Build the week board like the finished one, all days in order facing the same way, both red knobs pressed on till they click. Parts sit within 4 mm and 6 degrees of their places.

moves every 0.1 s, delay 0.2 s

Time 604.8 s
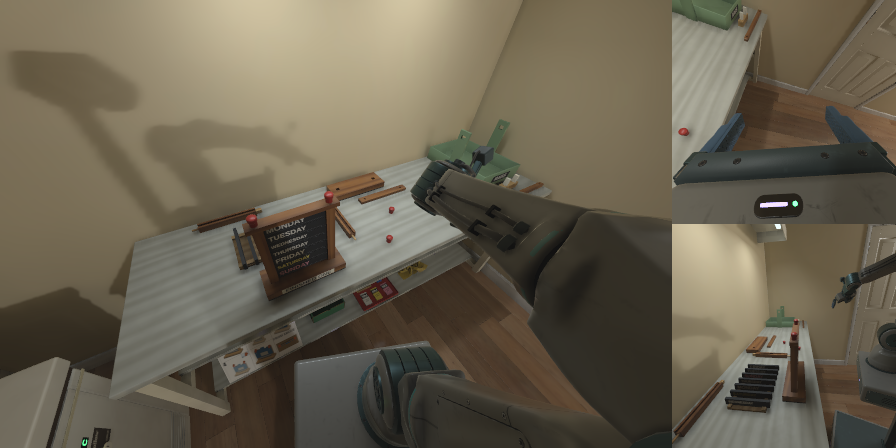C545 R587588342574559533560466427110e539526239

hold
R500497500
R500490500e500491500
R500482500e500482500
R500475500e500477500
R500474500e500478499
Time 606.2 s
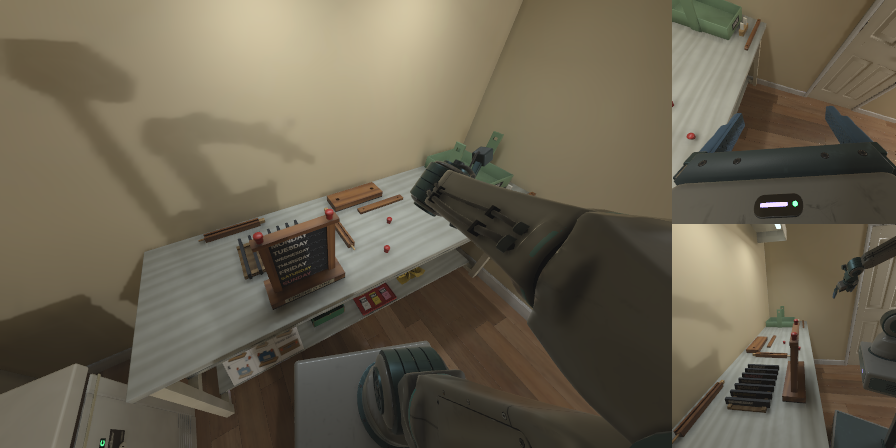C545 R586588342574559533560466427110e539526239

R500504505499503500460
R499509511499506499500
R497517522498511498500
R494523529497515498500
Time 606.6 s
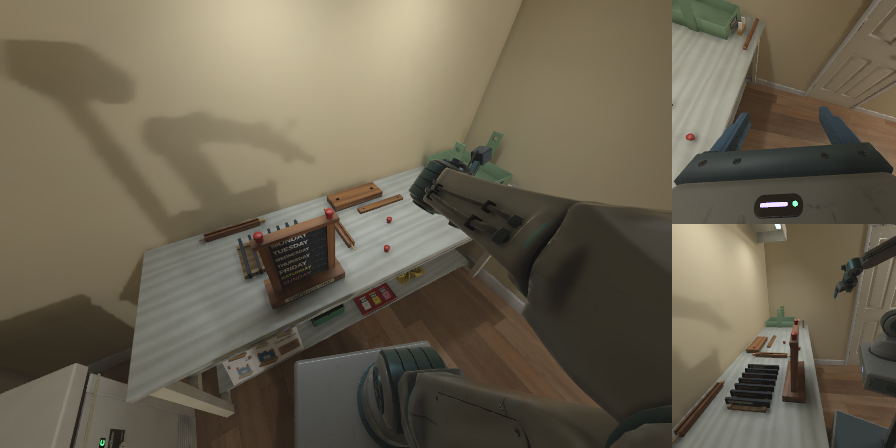C545 R586589343575559531558465426077e539526241

R489527535498518498500
R482529537500518498500
R471527533503517499500
R461523528506515501500
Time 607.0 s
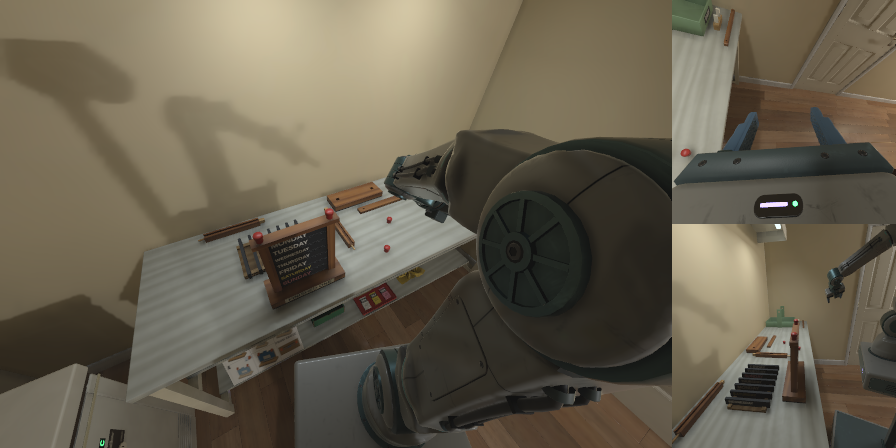C545 R583598355581557512539462416070e536521267

R452516520510512503500
R447511513512510504500
R444506507515508505500
R443503503516506507500
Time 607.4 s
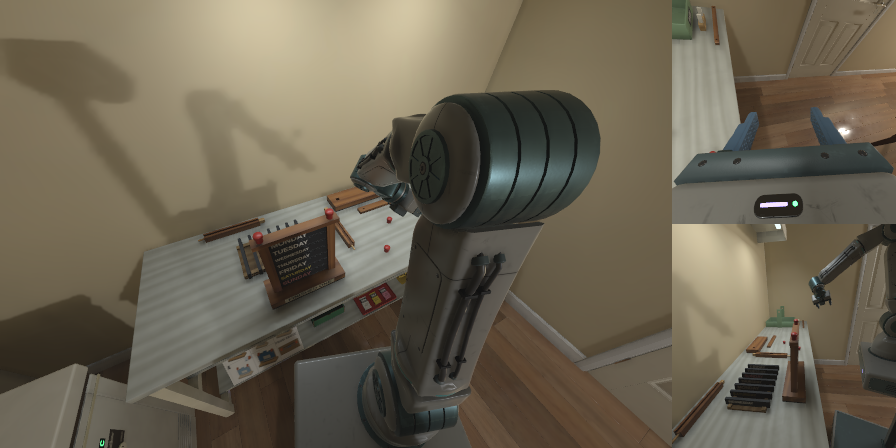C545 R566606365582558502522471407070e532524291

R443499500515503507500
R445497498512502506500
R446497499508501504500
R450499501504501503500
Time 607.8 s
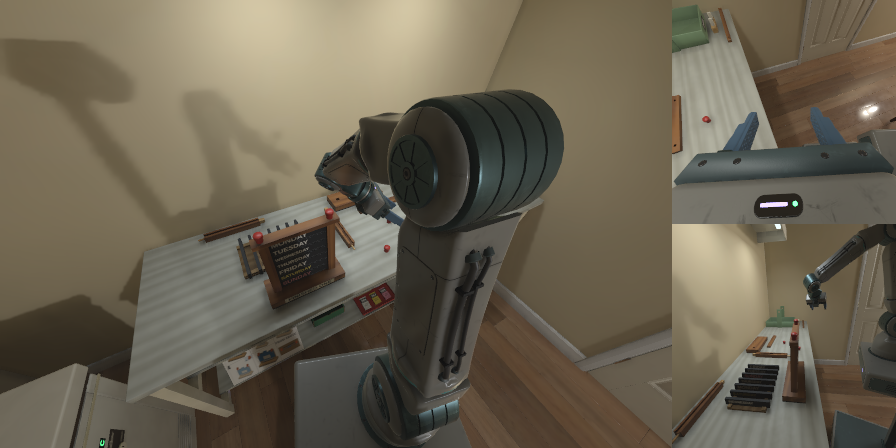C545 R543607366577564509517493402070e528524292

R461501501501500501500
R475502501
R488501501
hold
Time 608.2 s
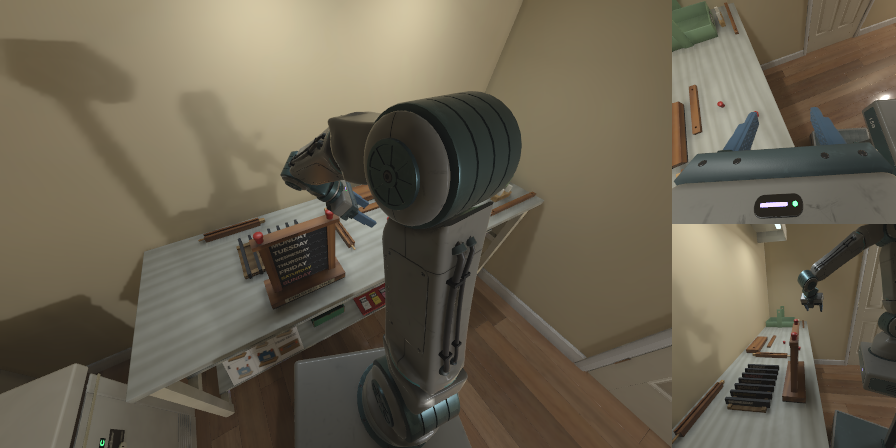C545 R525607366575565512516499401070e524525295

hold
hold
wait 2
B495500506
B487500517
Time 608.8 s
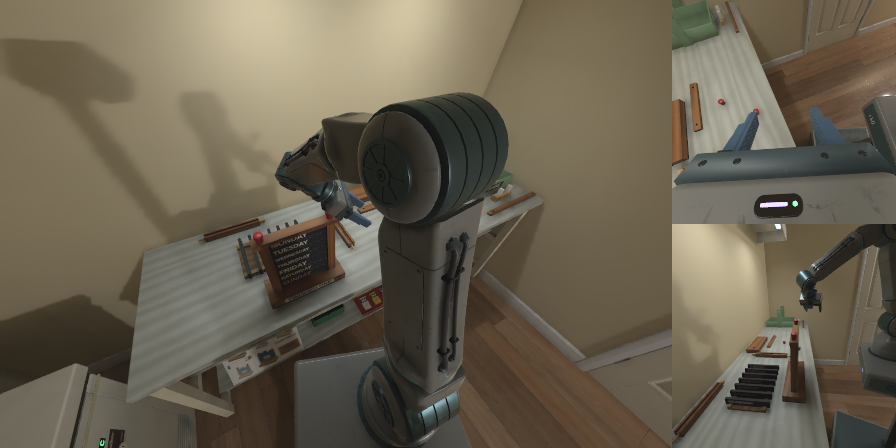C545 R523607366575565512516499401070e523526296

B476499533
R499499497 B467499546
B458498557
R499499499 B451497564
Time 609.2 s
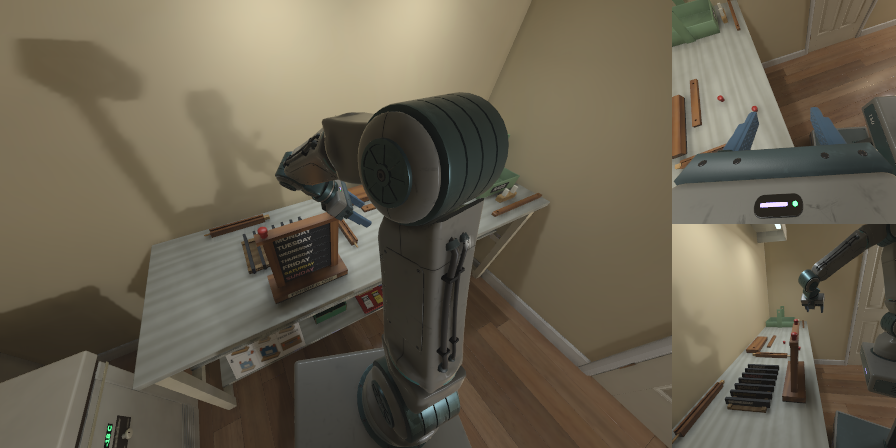C545 R523607366575565511516499401070e523526296

B445496573
B441496577
B439495580
R501500500 B438495581
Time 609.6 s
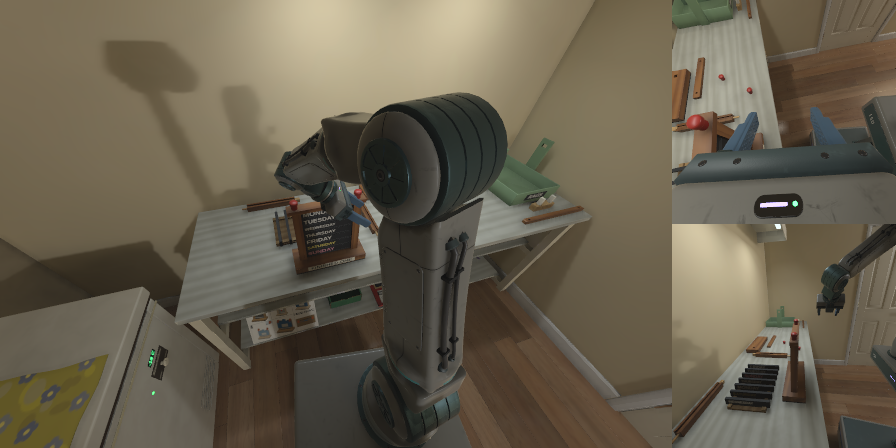C545 R523607366575565512516499401070e523526296

B439495580
B441496575
B446496570
B452497562
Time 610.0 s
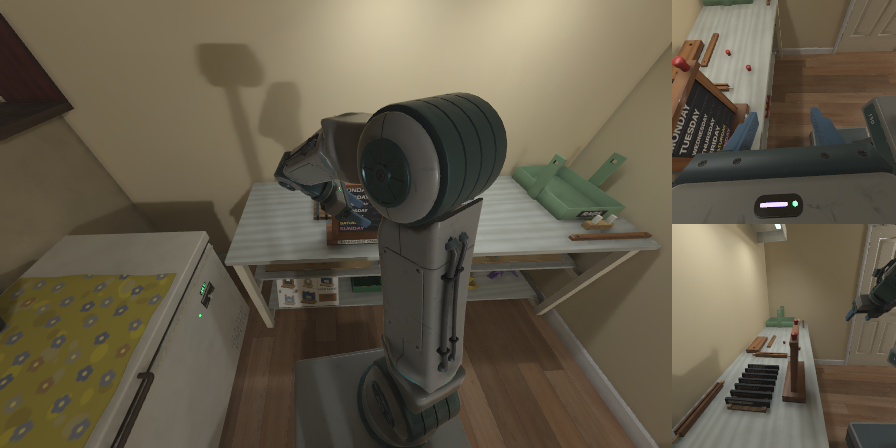C545 R523607366575565512516499401070e523526297

B460497553
B468498541
B477499529
R501501501 B487499514
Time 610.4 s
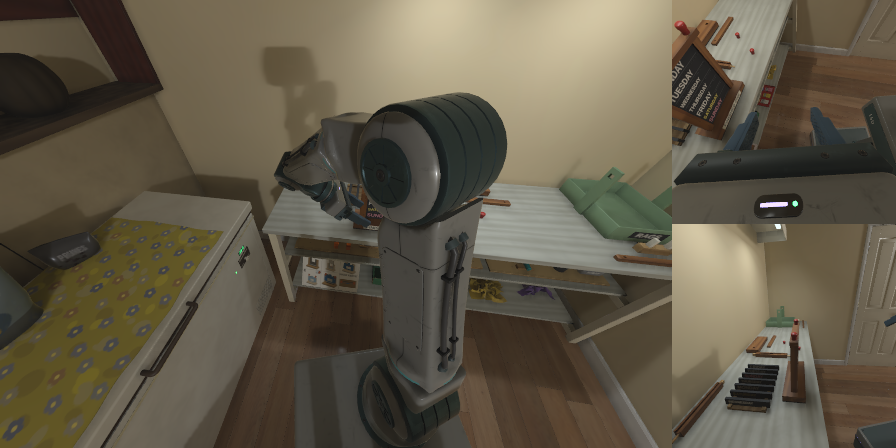C545 R523607366575565512516499401070e523526297

R502501502 B498499508
B512499515
B526500533
B540501554
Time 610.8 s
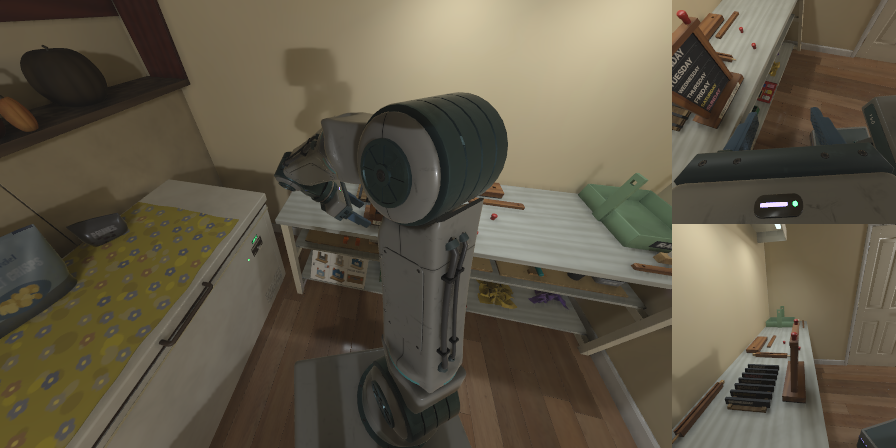C545 R523607366575565512516499401070e522526297

R498500501 B550503570
B557504576
R499500501 B560505579
B559505576
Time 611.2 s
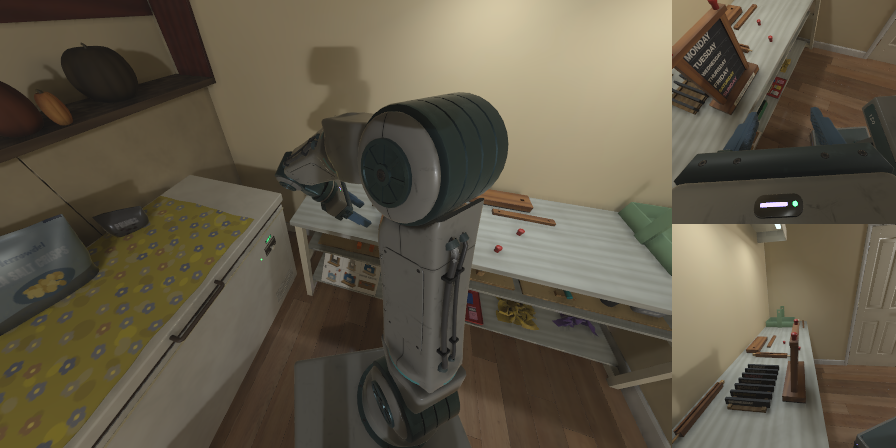C545 R523607366575565512516499401070e523526297

R499500500 B554504569
B545503556
B533502540
B518502523
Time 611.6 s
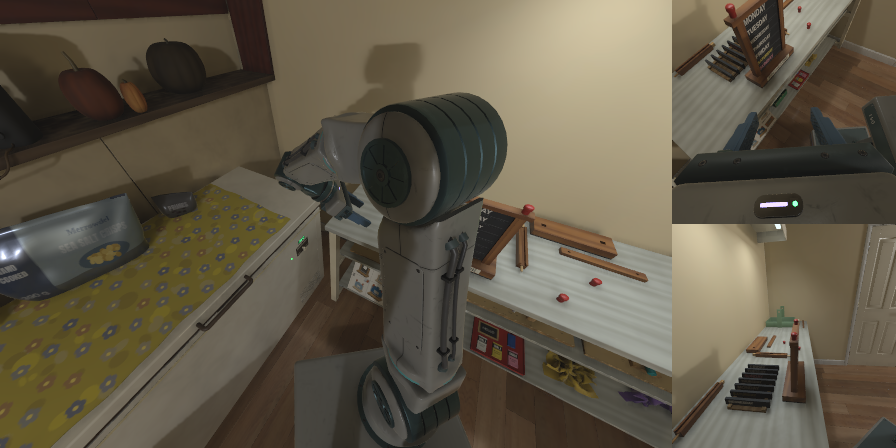C545 R523607366575565512516499401070e523526296

R502499498 B508501504
R503499498 B508501488
B518501474
B530500462
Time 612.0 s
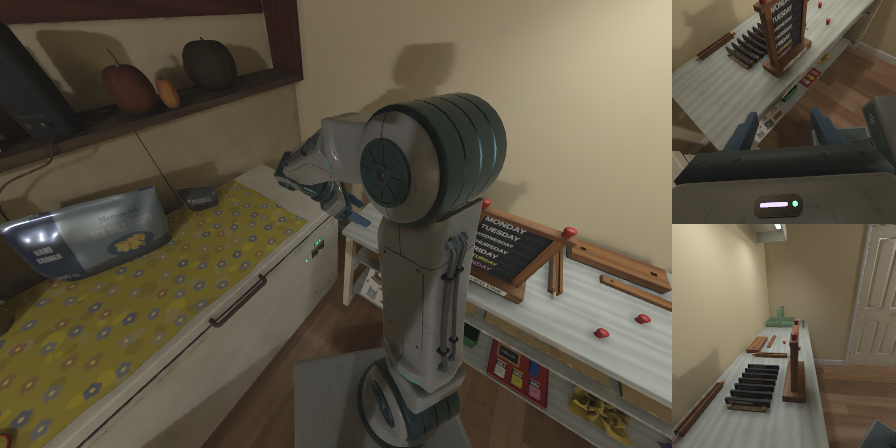C545 R523607366575565512516499401070e523526296

B541499449
B549498438
R502500501 B557497431
B562496424
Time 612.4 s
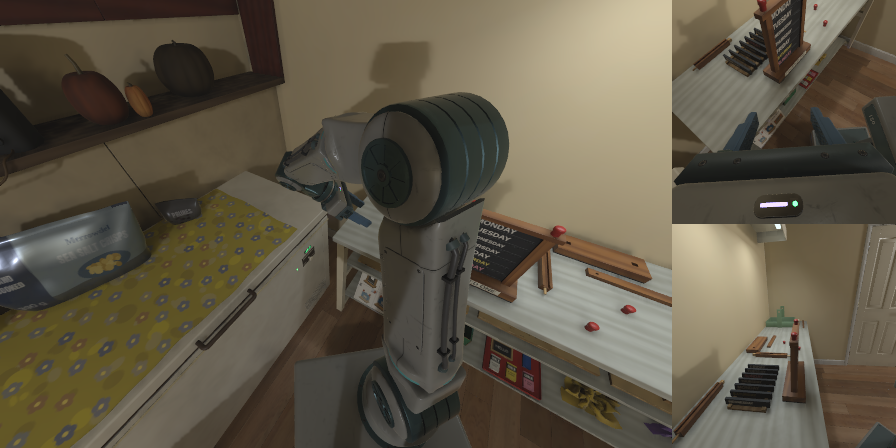C545 R523607366575565512516499401070e523526296

R501501501500501500500 B567496419
B570495416
R501500500 B572494414
B571494413
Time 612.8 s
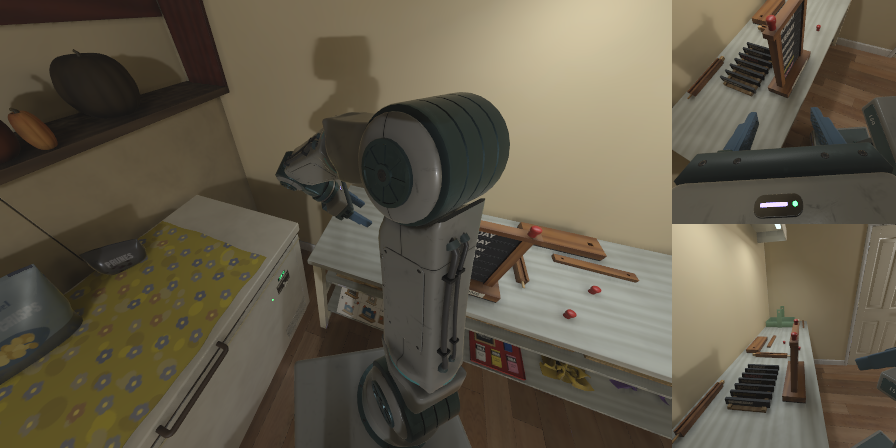C545 R524607366575565511516499401070e523526296

B569494417
B565495423
B560495429
B553496438
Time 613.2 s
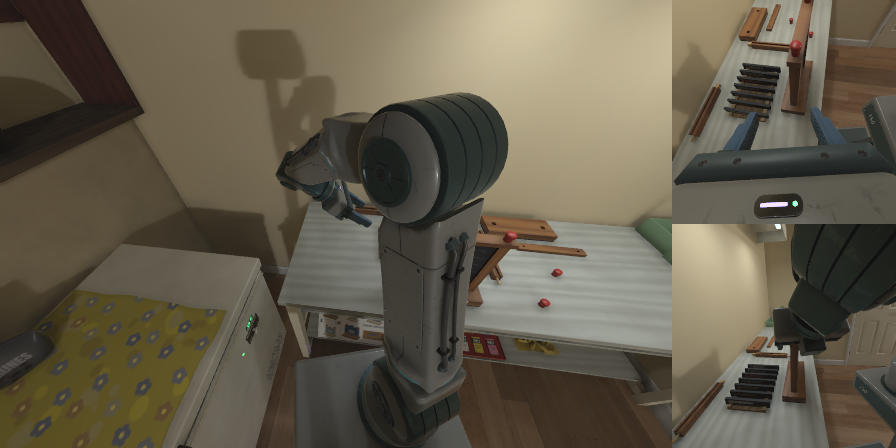C545 R524607366575565511515499401070e523526296

B546497448
B537498460
R499499499 B527498471
B516498482
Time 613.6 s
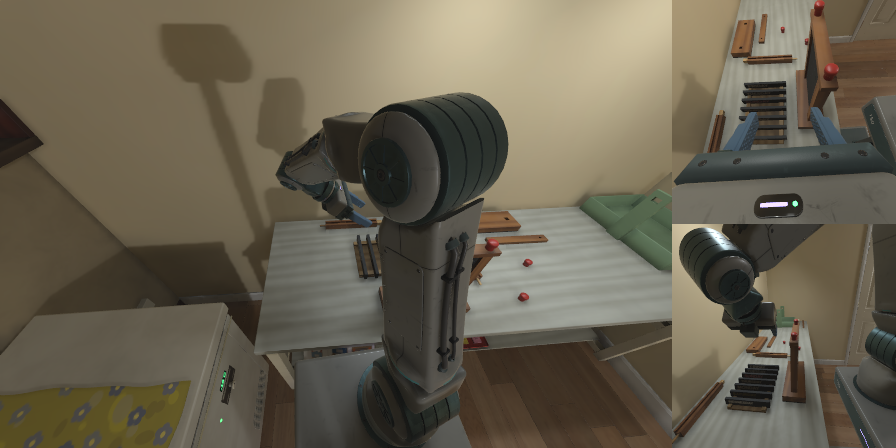C545 R524607366575565511515499401070e523526296

R499499498500499500500
hold
hold
hold
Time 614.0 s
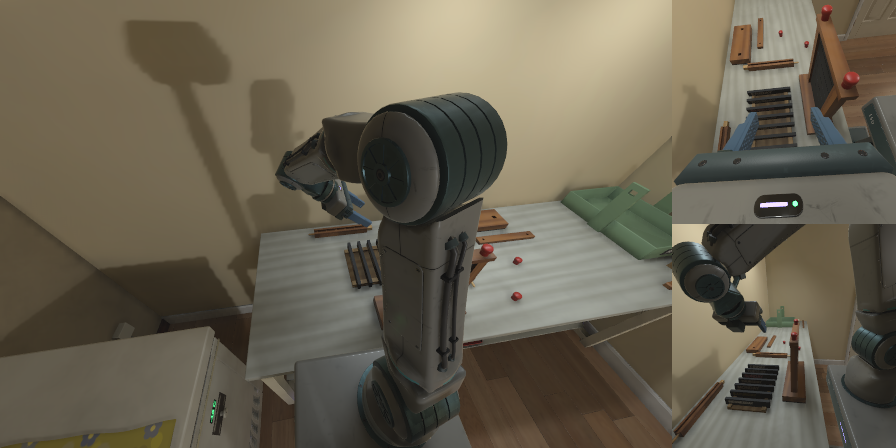C545 R523607366575565511516499401070e523526296

hold
hold
hold
hold
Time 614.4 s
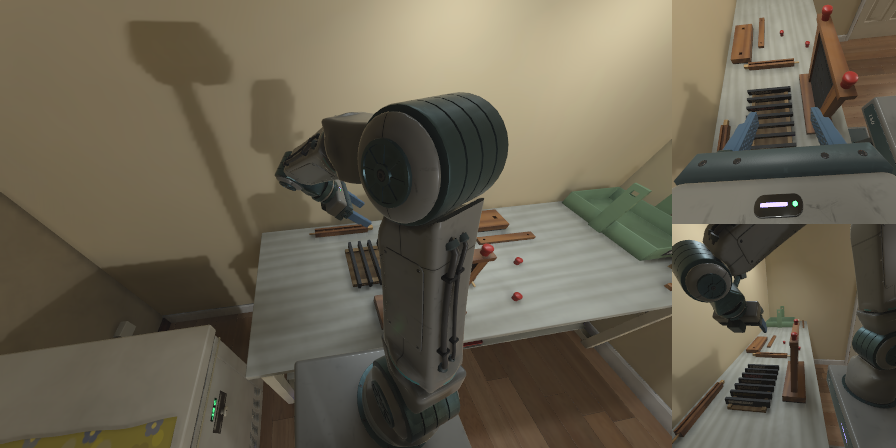C545 R523607366575565512516499401070e523526296

R500505506 B500500500
R499511514
R497520526500500499500
R495526535500499497500
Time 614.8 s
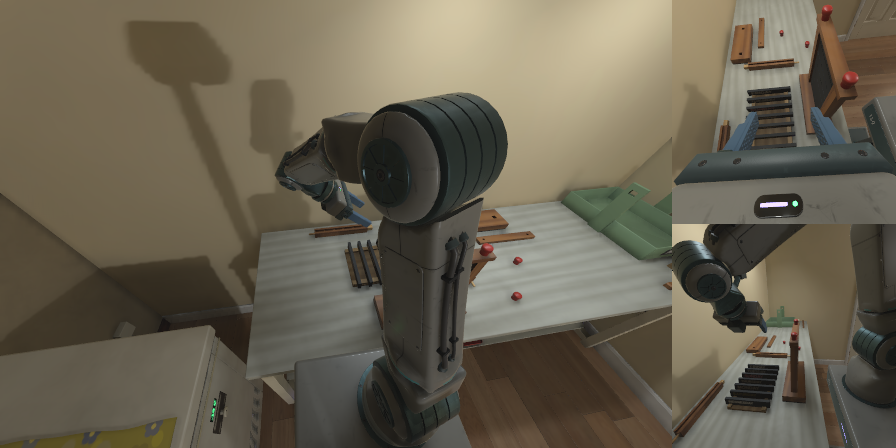C545 R523607367575565512516499401070e522526297

R493530541501497494500
R491532544502496490500
R490533545503495488500
R489534545502495488500
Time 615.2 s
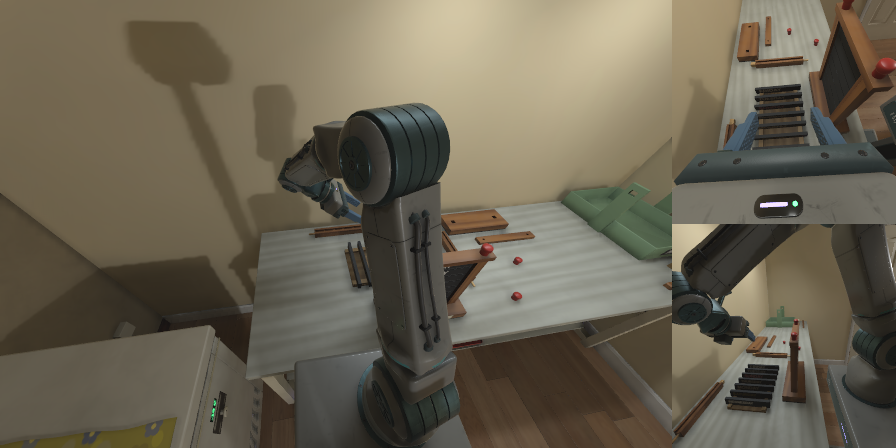C545 R521617379577562513517499402070e517533311

R489534544502495490500
R490536543502496493500
R491538542
R491540540500499500500
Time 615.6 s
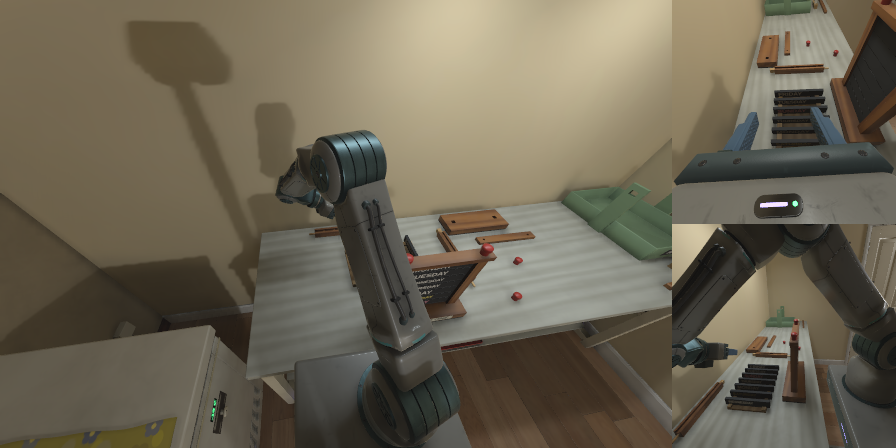C545 R516630398585549519523498403070e506548329

R491542538500501504500
R492544537499502507500
R493546535499503511500
R495547532498504513500
